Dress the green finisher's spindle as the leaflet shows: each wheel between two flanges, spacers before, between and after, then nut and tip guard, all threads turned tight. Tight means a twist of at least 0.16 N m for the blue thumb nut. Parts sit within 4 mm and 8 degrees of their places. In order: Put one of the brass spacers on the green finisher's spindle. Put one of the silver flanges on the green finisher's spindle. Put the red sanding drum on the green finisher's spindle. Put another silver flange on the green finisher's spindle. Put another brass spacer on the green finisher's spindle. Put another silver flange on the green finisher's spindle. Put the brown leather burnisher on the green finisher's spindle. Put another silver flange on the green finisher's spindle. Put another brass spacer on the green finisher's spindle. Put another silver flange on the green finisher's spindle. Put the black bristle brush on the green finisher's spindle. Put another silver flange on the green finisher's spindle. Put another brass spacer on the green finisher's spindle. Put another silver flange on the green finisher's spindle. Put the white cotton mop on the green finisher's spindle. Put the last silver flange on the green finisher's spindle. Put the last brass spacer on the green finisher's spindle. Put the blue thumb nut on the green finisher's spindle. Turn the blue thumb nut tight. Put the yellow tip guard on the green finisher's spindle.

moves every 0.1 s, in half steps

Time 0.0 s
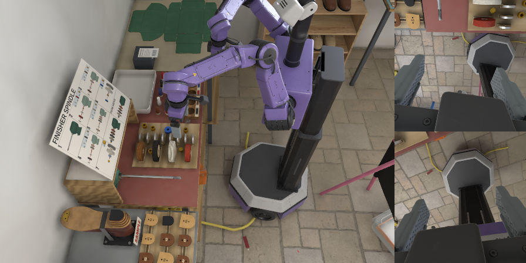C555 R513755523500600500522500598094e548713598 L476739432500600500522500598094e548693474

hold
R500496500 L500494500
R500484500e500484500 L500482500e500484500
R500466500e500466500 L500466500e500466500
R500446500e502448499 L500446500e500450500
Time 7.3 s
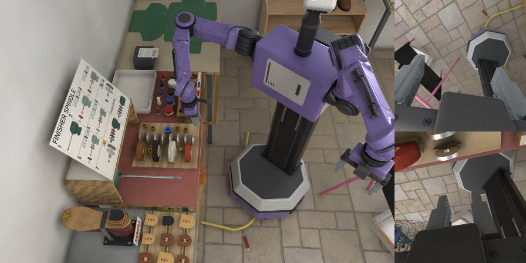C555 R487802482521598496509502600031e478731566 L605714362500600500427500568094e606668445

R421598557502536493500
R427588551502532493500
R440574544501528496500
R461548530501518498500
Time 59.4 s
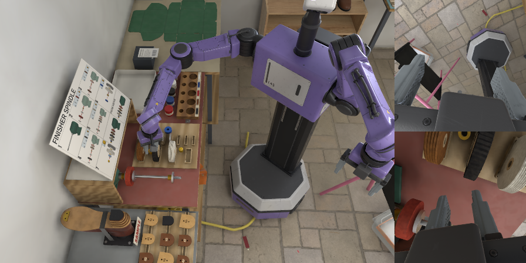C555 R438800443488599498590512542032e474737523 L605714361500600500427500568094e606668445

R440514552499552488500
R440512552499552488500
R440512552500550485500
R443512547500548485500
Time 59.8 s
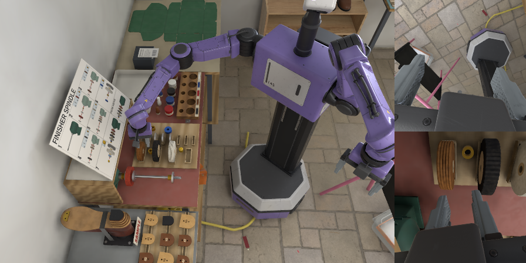C555 R428802451495600500599505515032e474739524 L605714362500600500427500568094e606668445

R448512544499542488500
R465508531500530492500
hold
R493500506
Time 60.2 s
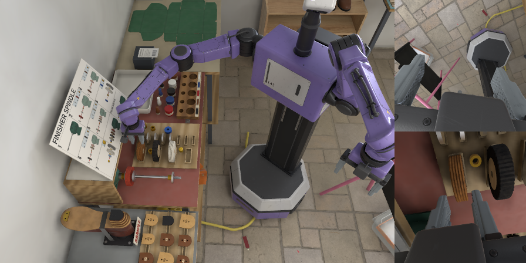C555 R422804457501600500600499495032e474740522 L605714362501600500427500568094e606668445

R498500501501502502500
hold
hold
R500500500500500500500
R500508500
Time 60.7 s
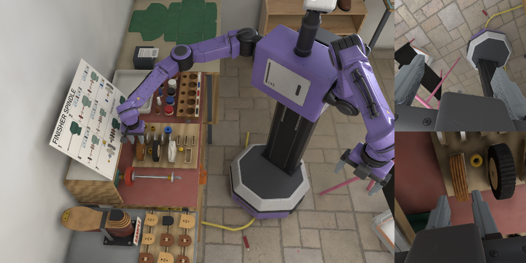C555 R421804457500600500600500495032e474740522 L605714361500600500427500568094e606668445

R500524500
R500542500
R500556500
R498562501
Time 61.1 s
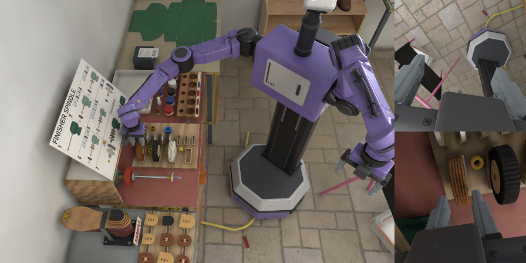C555 R421808457500600500600500495032e475742521 L605714362500600500427500568094e606668445

R498560501
R500548500
hold
hold
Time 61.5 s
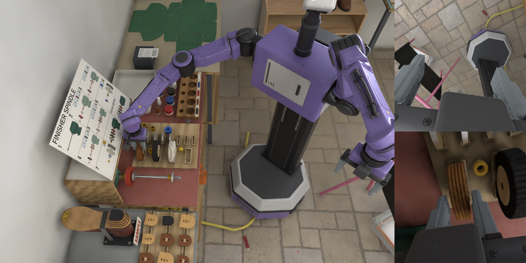C555 R421817457500600500600500495032e476746519 L605714361500600500427500568094e606668445

hold
R500502500500500500477
hold
hold
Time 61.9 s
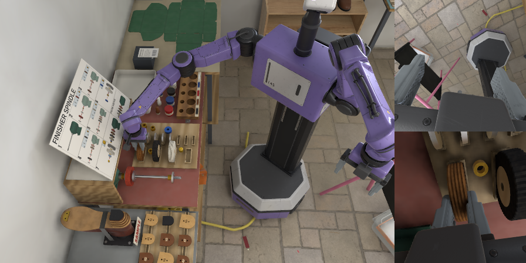C555 R421817457500600500600500495021e476746519 L605714362500600500427500568094e606668445

hold
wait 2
R502476499
R506448500
R510410499498500501500e487464535
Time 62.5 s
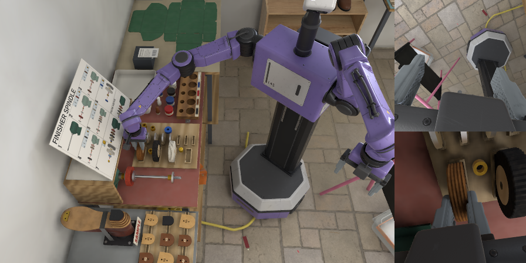C555 R421815457500600500600500495021e475745520 L605714361501600500427500568094e606668445

R516380500496500501500
R522362498494500500500
R529354494494500500500
R553368481493500498500
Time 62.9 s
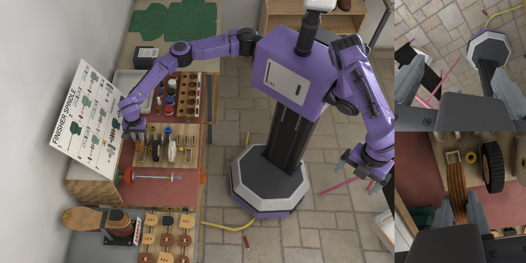C555 R424795457499600497600500495021e473737527 L605714362500600500427500568094e606668445

R578390468492500500500
R605430452492500500500
R625470442492500500500
R634502436493500498500e499516498
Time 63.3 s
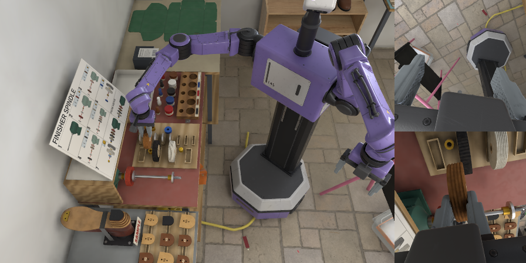C555 R435782452499600493600501495021e473732531 L605714362501600500427500568094e606668445

R639522432493500498500e499524488
R639530432493500498500e504532476
R638534430494500500500
R634538429494500500500
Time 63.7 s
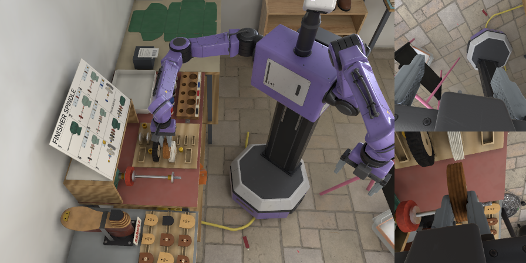C555 R459786440499599490600500495021e473736528 L605714361501600500427500568094e606668445

R626544423492500500500
R604558413491500498500
R579572403491500498500
R545578407492500500500
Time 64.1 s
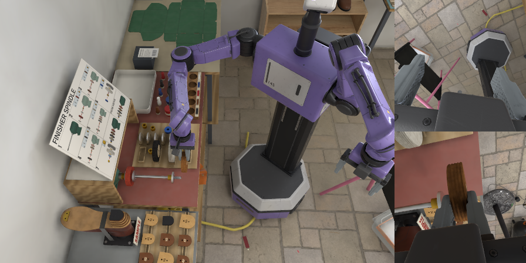C555 R477794426499599486600500495021e475741518 L605714362500600500427500568094e606668445

R519572418
R503552445494500502500
hold
R497510490
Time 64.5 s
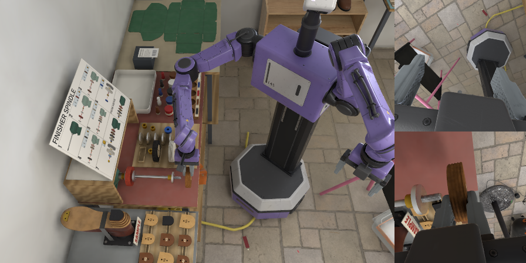C555 R479804416499599483600500495021e479746509 L605715361501600500427500568094e606668445

hold
hold
hold
R484500500501500502500
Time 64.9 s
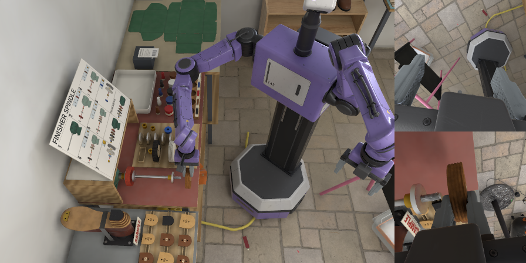C555 R479804415499598482600500495021e479746509 L605714362500600500427500568094e606668445

R469500502502500506500
R461498503
R459498503
R457498502499500502500
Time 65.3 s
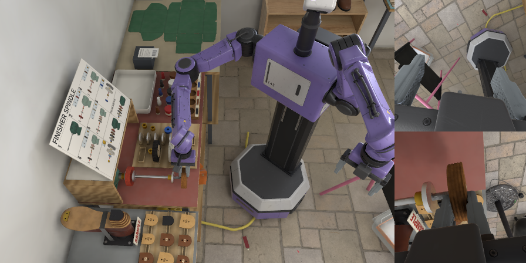C555 R474804416497599483600502495021e479745509 L605714362500600500427500568094e606668445

R454500500
R451500501
R453500503
R465500501
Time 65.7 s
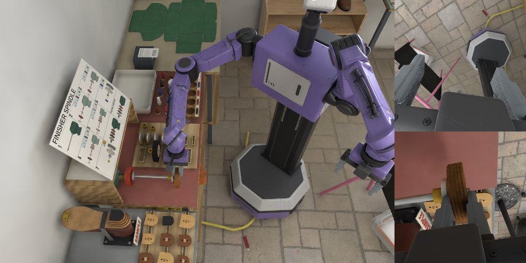C555 R468804416496598483600503495021e479745509 L605714362500600500427500568094e606668445

hold
hold
hold
hold
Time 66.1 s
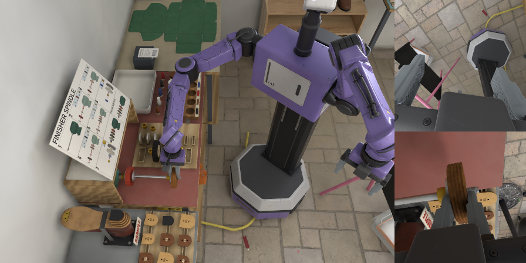C555 R464804416496598483600503495021e479745508 L605714362500600500427500568094e606668445

R500500500500500500513
hold
hold
hold
R501488504
